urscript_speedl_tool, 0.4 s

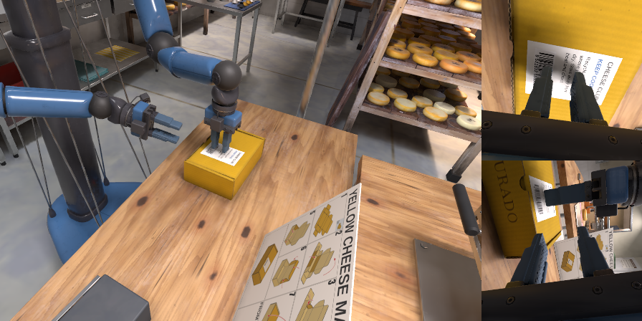R -125 511 720, 97 18 -17, 18 -98 -3, 40. L 8 545 724, 1 100 0, 90 -1 -43, 26. Base. Camera 643, 8 63 77, 99 -13 0

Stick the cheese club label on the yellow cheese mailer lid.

speedl(in_tool([-0.013, 0.008, -0.020, 0.00, 0.00, 0.00]), a=5) # right
rq_move(147) # right
speedl(in_tool([-0.002, -0.019, 0.030, 0.00, 0.00, 0.00]), a=5) # left
rq_move(184) # left
set_base([0.000, 0.000, 0.000])
